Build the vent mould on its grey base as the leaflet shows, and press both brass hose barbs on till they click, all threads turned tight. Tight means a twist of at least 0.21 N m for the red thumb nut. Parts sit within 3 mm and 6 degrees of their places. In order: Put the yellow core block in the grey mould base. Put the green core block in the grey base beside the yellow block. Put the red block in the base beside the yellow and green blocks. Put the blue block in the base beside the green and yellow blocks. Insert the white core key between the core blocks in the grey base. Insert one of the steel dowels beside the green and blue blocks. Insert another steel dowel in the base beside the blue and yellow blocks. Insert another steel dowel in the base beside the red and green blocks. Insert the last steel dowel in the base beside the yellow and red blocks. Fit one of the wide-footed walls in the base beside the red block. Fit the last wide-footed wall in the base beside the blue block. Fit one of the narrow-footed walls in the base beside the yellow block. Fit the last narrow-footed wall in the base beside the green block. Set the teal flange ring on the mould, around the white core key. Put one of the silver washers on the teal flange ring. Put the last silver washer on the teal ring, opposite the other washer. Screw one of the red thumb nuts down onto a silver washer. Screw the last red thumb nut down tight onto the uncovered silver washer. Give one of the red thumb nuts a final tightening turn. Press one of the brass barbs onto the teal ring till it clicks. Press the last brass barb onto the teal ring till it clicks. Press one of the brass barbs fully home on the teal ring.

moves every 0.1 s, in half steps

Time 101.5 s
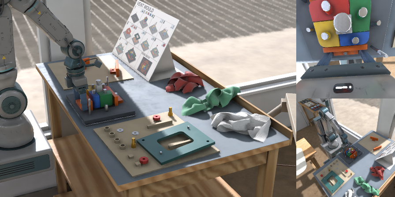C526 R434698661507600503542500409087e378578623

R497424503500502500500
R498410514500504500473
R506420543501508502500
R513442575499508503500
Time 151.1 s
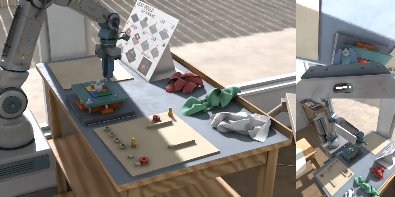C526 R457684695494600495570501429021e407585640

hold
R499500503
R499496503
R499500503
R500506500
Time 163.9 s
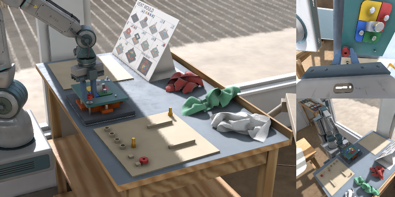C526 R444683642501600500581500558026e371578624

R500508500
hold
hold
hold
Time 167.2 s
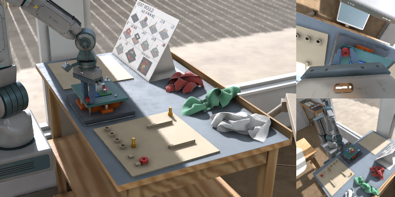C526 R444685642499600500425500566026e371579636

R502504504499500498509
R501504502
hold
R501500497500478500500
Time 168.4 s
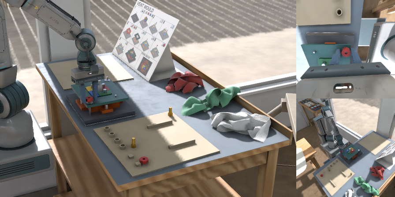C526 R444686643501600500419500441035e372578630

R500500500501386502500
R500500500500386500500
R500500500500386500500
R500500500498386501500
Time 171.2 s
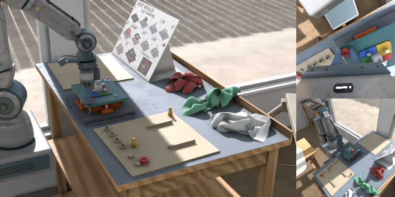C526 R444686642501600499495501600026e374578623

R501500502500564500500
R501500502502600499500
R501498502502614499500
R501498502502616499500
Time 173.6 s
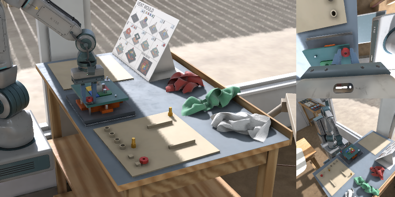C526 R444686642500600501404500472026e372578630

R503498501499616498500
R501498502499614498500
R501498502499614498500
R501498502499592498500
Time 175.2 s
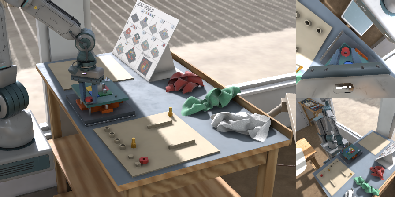C526 R444686643501600500403501525035e371579633

R500500500498386501500
R500500500498386501500
R500500500501386502500
R500500500501386502500e502498495
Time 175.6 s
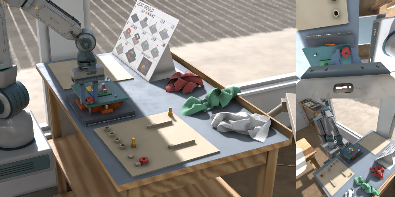C526 R444686642500600500414500449035e372578629

R500498500500386500500
R500500500500386500500
R500500500498386501500
R500500500498386501500
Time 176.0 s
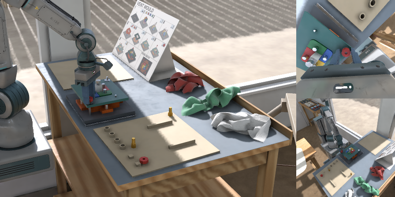C526 R444686642500600500475500403035e373578628

R500500500500386500500
R500500500500386500500
R500500500500386500500
R500500500498386501500
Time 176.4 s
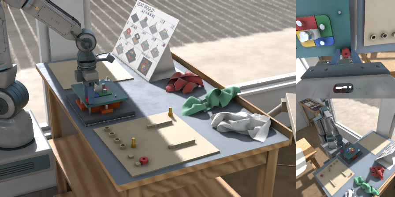C526 R444686643500600500551500414035e373578626

R500500500498386501500
R500500500498386501500
R500500500500386500500
R499500498500386500500
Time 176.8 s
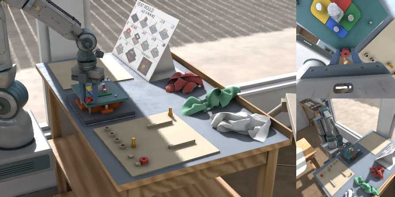C526 R444686643500600500597500475035e373578625

R500500500500386500500
R500498500500386500500
R500500500498386501500e501500502
R500500500498386501500
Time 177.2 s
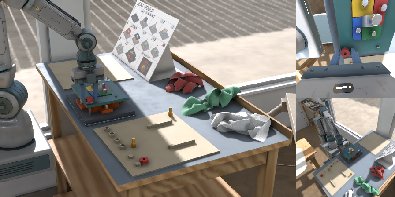C526 R444686643500600500586500551035e374578624

R500500500500386500500
R500498500500386500500
R499500498500386500500
R500500500500392500500
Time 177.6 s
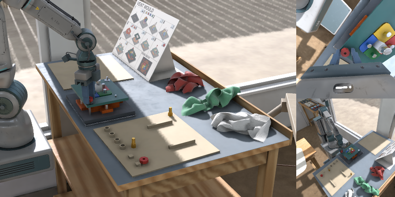C526 R444686643500600500525500597035e374578623

R502500499500430500500
R502500499500470500500
R500500500
R500500500500500500465
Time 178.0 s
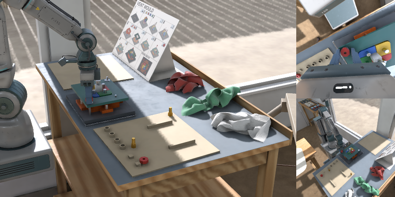C526 R444686642500600500494500600035e374578623

hold
hold
hold
R499500503500508500500
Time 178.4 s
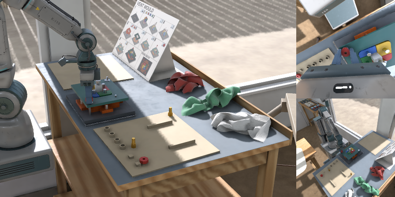C526 R444686642500600500494500600026e374578623

R499500503500544500500
R499500503500586500500
R499500503500610500500
R499500503502614499500
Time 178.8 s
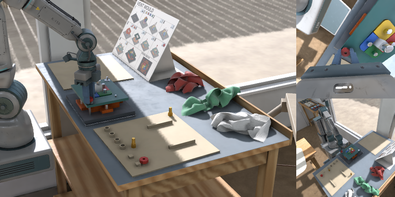C526 R444686642500600499548501588026e374578623

R499500503502616499500
R500500504500616500500
R500500504502616499500
R500500504502616499500e496500511
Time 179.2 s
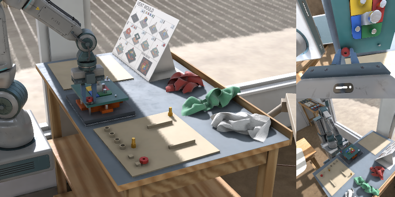C526 R444686642500600499596500528026e374578624

R500500504502616499500
R502500504501616497500
R502500504501616497500
R502500504501616497500
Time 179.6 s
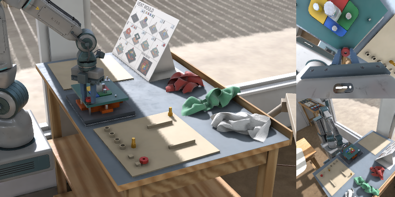C526 R444686642499600500588500452026e373578626

R502498504501616497500
R502498504501616497500
R502498504499616498500
R503498503499616498500
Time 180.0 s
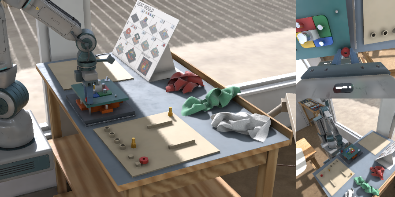C526 R444686642499600500528500404026e373578626

R503498503499616498500
R503498503499616498500e493502514
R503498503499616498500
R503498503499616498500
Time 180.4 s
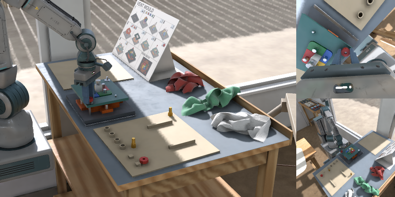C526 R444686642499600500452500412026e373578628

R503498501499616498500
R503498501499616498500
R503498501499616498500
R503498501499616498500
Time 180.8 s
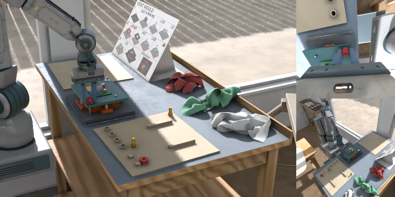C526 R444686642500600501404500473026e372578630

R503498501499616498500e494502520
R502498499499614498500
R503498501497614499500
R501498502497606499500
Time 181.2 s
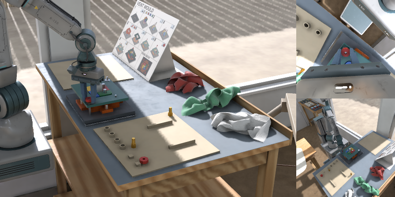C526 R444686642500600500413500548026e371579633

R501498502499572498500
hold
hold
hold
R500498500499500498510
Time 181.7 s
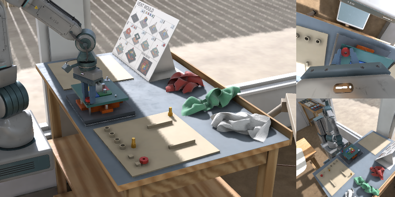C526 R444686642500600500425500567026e371579635

R500498500499500498509
hold
R500500500
R500500500500476500500
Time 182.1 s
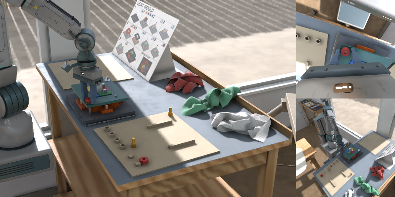C526 R444686642501600500426501567035e371579635

R500500500500434500500
R500500500501400502500
R500500500499388503500
R500500500498386501500
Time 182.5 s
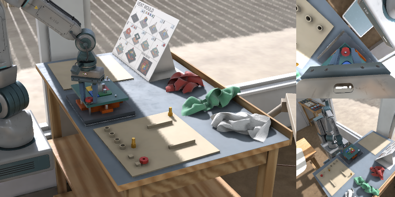C526 R444686642500600500401500516035e372579632

R500500500500386500500
R500500500500386500500
R500500500500386500500
R500500500500386500500e501500497
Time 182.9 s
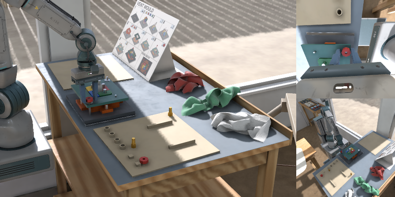C526 R444686643501600500419500441035e372578629

R500500500498386501500
R500500500498386501500
R500500500498386501500
R500500500501386502500
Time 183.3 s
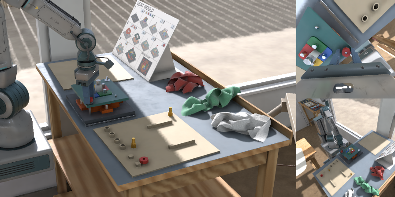C526 R444686642500600500484500401035e372578628

R500500500501386502500
R500500500500386500500
R500500500500386500500
R500500500498386501500
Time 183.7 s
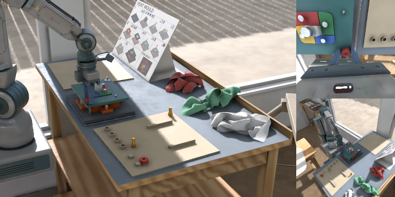C526 R444686643500600500558500419035e373578626

R500500500498386501500
R500498500500386500500
R500498500500386500500
R500500500500386500500
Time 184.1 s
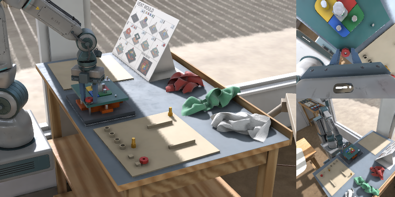C526 R444686643500600500599500484035e374578625

R500500500500386500500
R500500500500386500500
R500500500500386500500
R500500500498384501500e499500503
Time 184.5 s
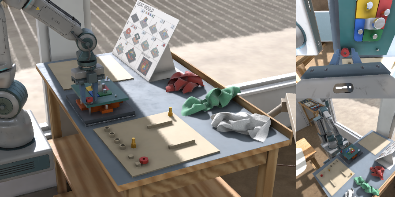C526 R444686643500600500581500558035e374578624

R499500498498386501500
R500500500500386500500
R500500500500386500500
R500500500500408500500
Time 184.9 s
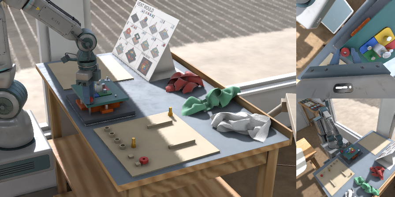C526 R444686643500600500516500599035e374578623

R500500500500450500500
hold
hold
R500500500500502500465
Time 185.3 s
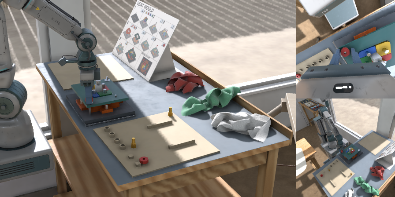C526 R444686642500600500494500600035e374578623

hold
hold
hold
R501500502500524500500
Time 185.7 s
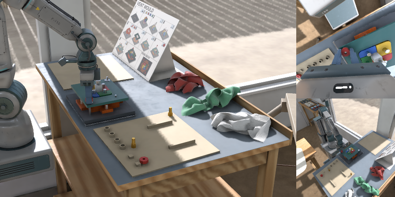C526 R444686642500600499494501600026e374578623

R501500502500564500500
R501500502502598499500
R501500502502614499500
R499500503502616499500
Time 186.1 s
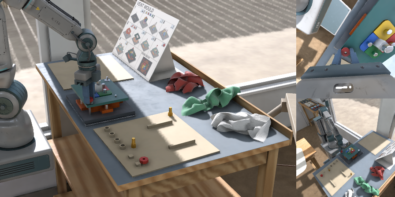C526 R444686642500600499548501588026e374578624

R500500504501616497500
R502500504501616497500
R502500504501616497500
R502500504502616499500
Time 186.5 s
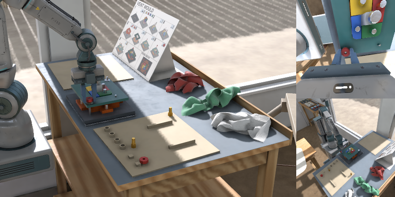C526 R444686642500600499596500528026e374578624

R502500504502616499500
R502500504501616497500
R502498504501616497500e494500511
R502498504501616497500
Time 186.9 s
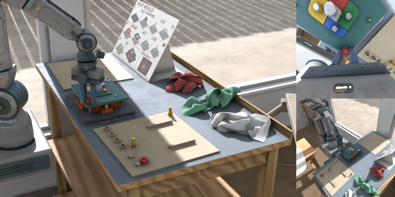C526 R444686642499600499588500452026e374578625

R502498504501616497500
R502498504501616497500
R502498504501616497500
R503498503501616497500
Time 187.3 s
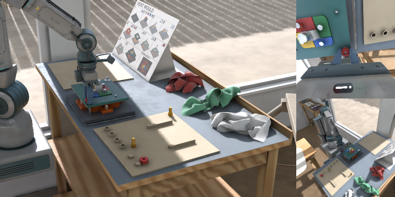C526 R444686642499600500528500404026e373578627

R503498503499616498500
R503498503499616498500
R503498503499616498500e491502515
R503498503499616498500
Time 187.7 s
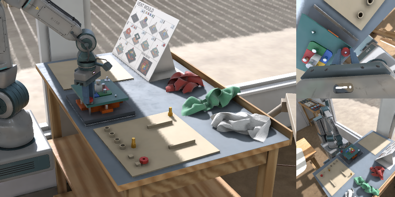C526 R444686642499600500452500412026e373578628

R503498501499616498500
R503498501499616498500
R503498501499616498500
R503498501499614498500
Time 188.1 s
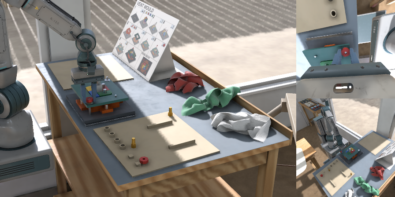C526 R444686642500600501404500473026e372578630

R503498501499614498500
R503498501499616498500e493502523
R501498502499616498500
R501498502497592499500
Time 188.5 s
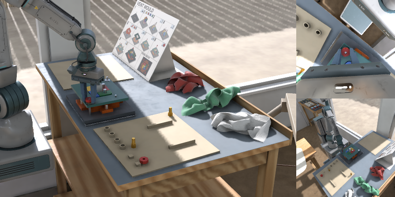C526 R444686642500600501413500549026e371579634

R501498502497550499500
hold
hold
hold
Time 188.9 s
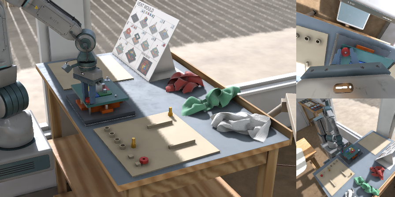C526 R444686642500600500425500566026e371579635

R501498502499500498510
R501498502499500498509
hold
hold
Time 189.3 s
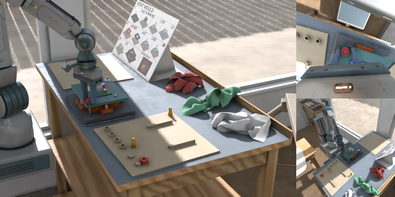C526 R444686643501600500425501567035e371579635

R499500498500476500500
R499500498500434500500
R500500500501400502500
R500500500499388503500
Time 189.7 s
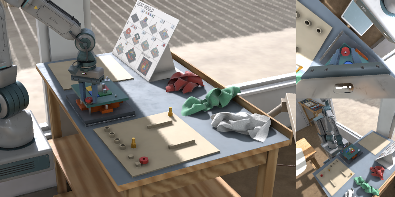C526 R444686643500600500403500525035e371579633

R502500499498386501500
R500500500500386500500
R500500500500386500500
R500500500500386500500
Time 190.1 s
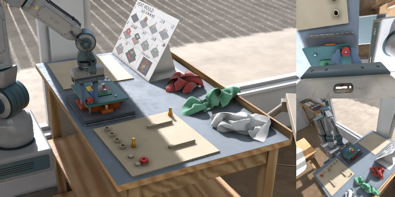C526 R444686643500600500414500449035e372578630

R500500500500386500500
R500500500498386501500
R500500500498386501500
R500500500498386501500e502500499
